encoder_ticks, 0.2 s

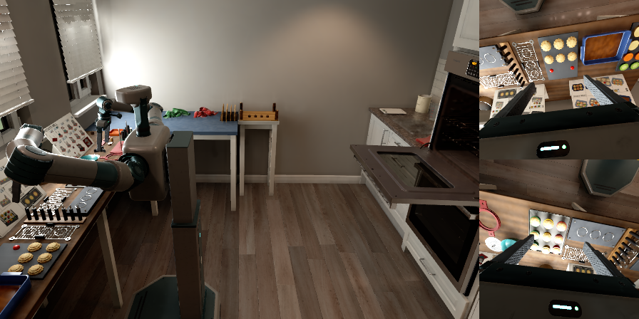R joints 82 83 -57 133 98 -101 48, 424 -429 271, 19 1 -98, -3 100 0, 128. L joints 146 55 -120 132 -74 77 -110, 479 270 357, 33 -1 -94, 1 100 0, 126. Torso joints 747. Base. Camera -367 1487 1057, -1 -91 -42, -100 1 1
2979,2989,1399,3556,3160,895,2598,128,3706,2672,681,3553,1203,2923,796,126,747,0,0,2048

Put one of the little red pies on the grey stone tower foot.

2924,2981,1367,3544,3117,940,2485,88,3706,2671,681,3552,1203,2923,796,126,747,0,0,2048
